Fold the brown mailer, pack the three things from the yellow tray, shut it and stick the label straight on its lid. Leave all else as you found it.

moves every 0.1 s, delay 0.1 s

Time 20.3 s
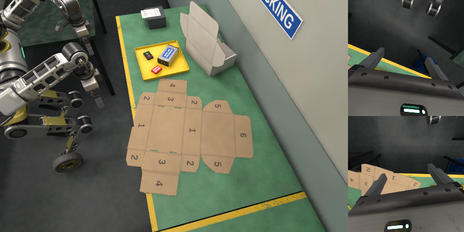C560 R423674373500600500451500587110e367633328 L393683454500600500451500587110e341639502

hold
B500500498
B500500493
B500500485
B501500478
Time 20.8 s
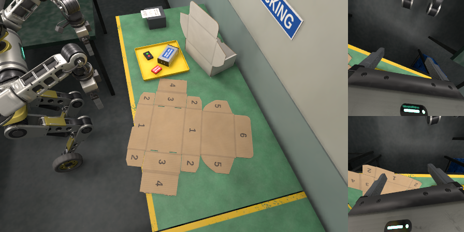C560 R422674371500600500453500588110e367633328 L394683452500600500453500588110e341639501

R500500499 B501500471
B501500464
L500500499 B501500457
B501500450
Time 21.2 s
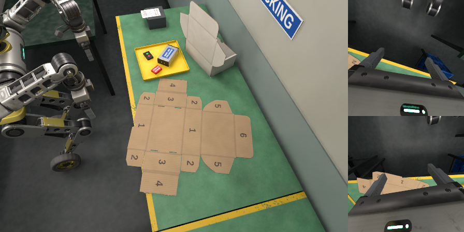C560 R417674359500600500461500592110e358633322 L397683443500600500461500592110e348639497

B501500445
R499500499 B502500440
B502500435
L500500499 B502500430
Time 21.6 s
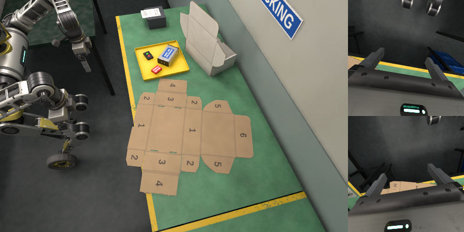C560 R404674339500600500478500598110e341634313 L399683425500600500478500598110e361639488

B501500427
B502500424
B502500421
R500500500 B502500419
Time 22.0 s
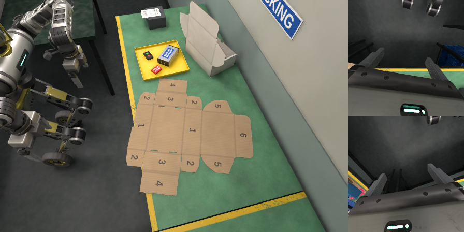C560 R383674317500600500501500600110e317634307 L398683402500600500501500600110e374639472

B502499418
B502499418
B502500418
B502500418
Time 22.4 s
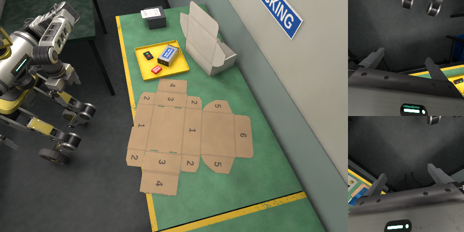C560 R355674299500600500526500597110e288634306 L390683378500600500526500597110e385639452

B502500419
B502500421
B502500424
B502500428
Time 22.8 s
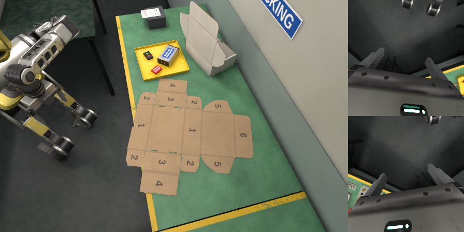C560 R324674290500600500549500587110e260634312 L377683357500600500549500587110e390639430

B502500432
B501500436
B501500441
B501500447
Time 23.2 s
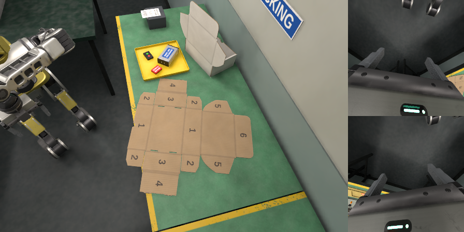C560 R296674287500600500566500575110e238634323 L363683342500600500566500576110e391639410

R501500500 L501500500 B502500453
B501500459
B501500465
B501500472
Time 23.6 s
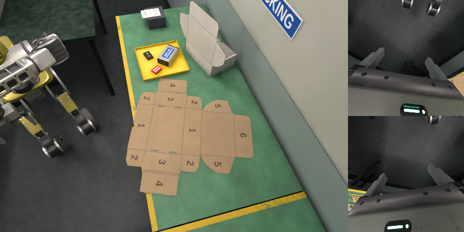C560 R278674289500600500575500566110e225634333 L352683334500600500575500566110e388639397

R501500500 B501500480
L501500500 B500500487
R501500500 L501500501
B503500503
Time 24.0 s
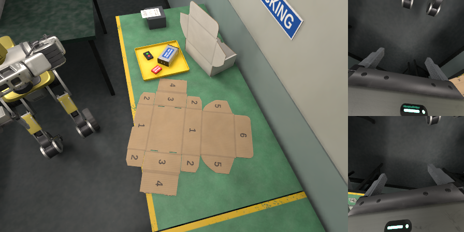C560 R271674290500600500579500561110e219633338 L347683331500600500579500561110e387639391

B511500514
B521500525
R502500499 B530501536
B538502546
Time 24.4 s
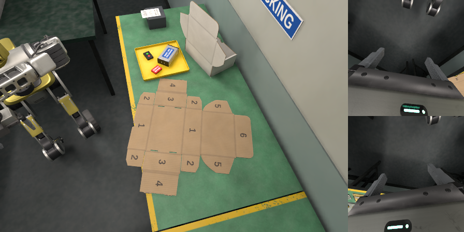C560 R282674284500600500576500565110e226633331 L356683329500600500576500566110e391639391

L502500500 B545502554
B551502562
R501501499 B555503568
B559504573
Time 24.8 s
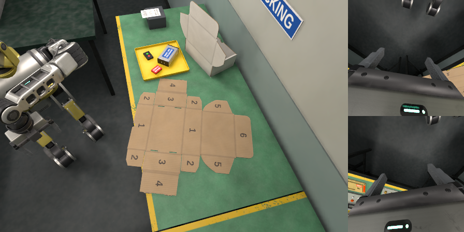C560 R321674267500600500563500578110e254633306 L385682325500600500563500578110e408639391

B562505576
B563505577
B562505577
R500499501 L500500501 B560504575
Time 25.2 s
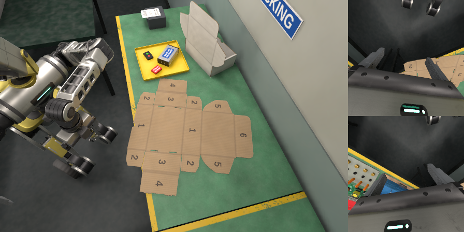C560 R376674257500600500543500590110e301633279 L425683327500600500543500590110e431639397

B557504571
B553503565
B547503558
B540502549
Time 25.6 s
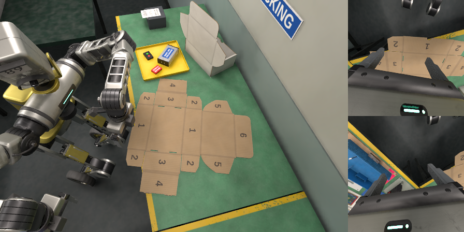C560 R426674258500600500523500597110e350633264 L459683338500600500523500597110e451639408

R499500500 B532501540
B524501530
R498500499 L498500499 B516500520
hold
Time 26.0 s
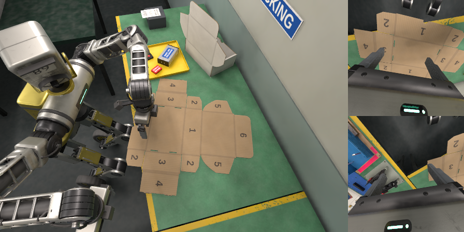C560 R452674263500600500512500599110e380633260 L476683346500600500512500599110e461639416

R498500499 L499499498
L499499499
hold
hold
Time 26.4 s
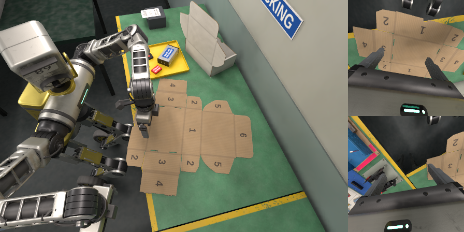C560 R453674263500600500512500599110e383633260 L477683346500600500512500599110e462639416

hold
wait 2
R499501499501501500500
R497502499503502499500
R495503498504502498500
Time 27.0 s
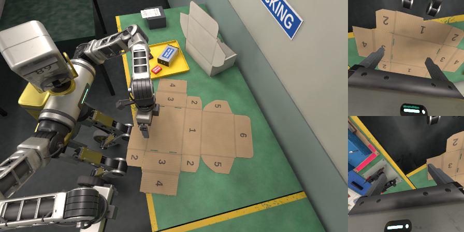C560 R453674263500600501513499599110e382634259 L477683346500600500511500599110e462639416

R494504498505502498500
R494505499507503498500e491511494
R493506499509504498500e490514493
R493508500510504498500e490519491
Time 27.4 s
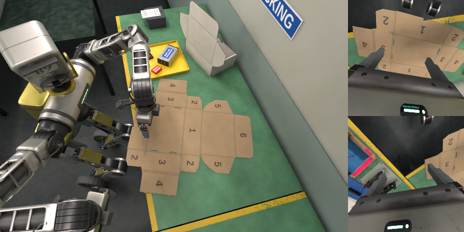C560 R450676263504599510516489598110e379638257 L477683346500600500511500599110e462639416

R494510502511503498500e491522490
R495510505513502497500e492525490
R497511508514501497500e494528490
R499511512514500497500e497530490
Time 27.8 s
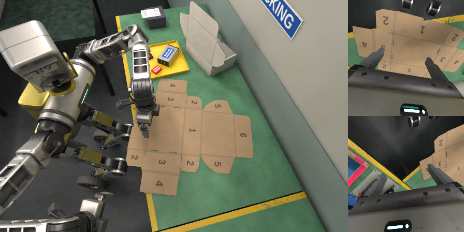C560 R448680264509596528520471594110e375648253 L477683346500600500511500599110e462639416

R501511516515499498500e501532490
R503510520516497498500e506532491
R506508524516495498500e510533492
R508506528515493498500e518534492
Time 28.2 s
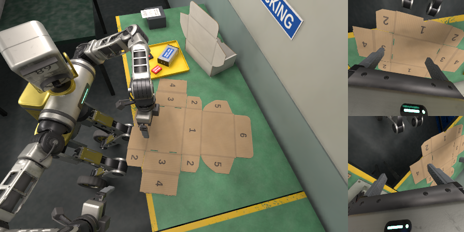C560 R449685272511586550515449585110e375662248 L477683346500600500511500599110e462639416

R510503532514491499500e523532495
R511499536513489499500e528528497
R512496539512488499500e532524499 Le500499500
R517495540511489500500e538518501
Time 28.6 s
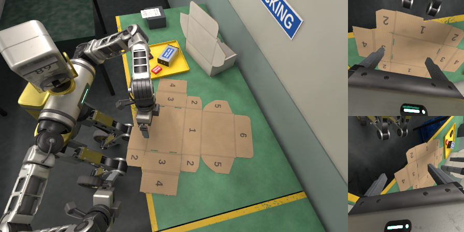C560 R453686286504573568502432573110e385676246 L477683346500600500511500599110e462639416

R529496541509493501500e545515505
R542499541506499503500e550510509
R549503542503503504500e554502514
R546506541498503505500e548495516
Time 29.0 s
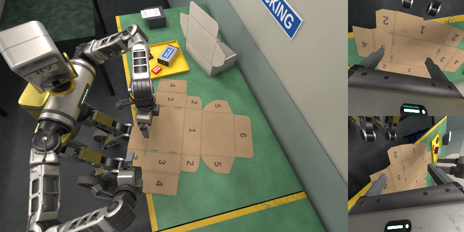C560 R468685305496565576500424565110e405682248 L477683346500600500511500599110e462639416

R536508536493502504500e542488517
R527509529489500503500e535481516
R520510523486499502500e528478517
R516509518484499501500e525475517
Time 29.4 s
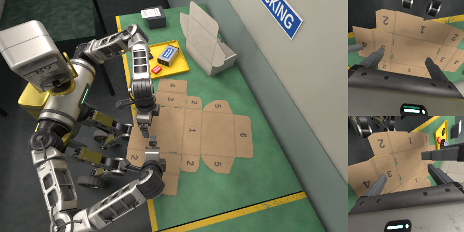C560 R482688320492573567505433574110e424677256 L477683346500600500511500599110e462639416

R514508514484499500500e521473517
R513506509483500499500e516472516
R513504505483501498500e513472516
R512503502484502498500e511473516
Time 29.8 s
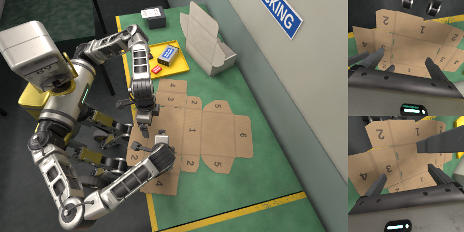C560 R488691325491588546504454589110e434666263 L477682346500600500511500599110e462639416

R511501499485503498500e508475515
R510499497486503497500e505476514
R509498495487502497500e504479513
R509497494488502497500e503481512
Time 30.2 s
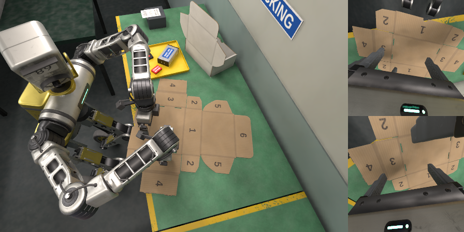C560 R493692325496597526506475597110e437655270 L477683346500600500511500599110e462639416

R507497494490503497500e501484510
R505497494492502498500e500487508
R504497495494502498500e500490506
R503497497496501499500e500493504
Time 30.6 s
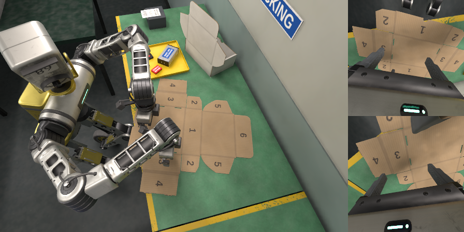C560 R496690322500599512509489599110e438647274 L477683346500600500511500599110e462639416

R502499498
R501500499499500500500
hold
hold
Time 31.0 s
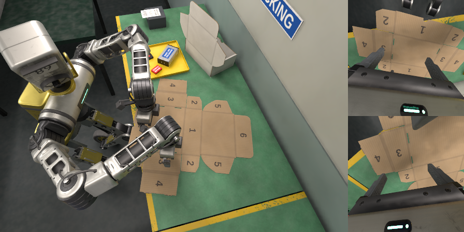C560 R497690321500600508509492599110e438646276 L477683346500600500511500599110e462639416

R515518492501500499460 L512505522499500500460
R532537482501501499460 L525511544498500500460
R545542475500501500460 L531514554497499501460
R546533474500500500470 L529513553497499501469
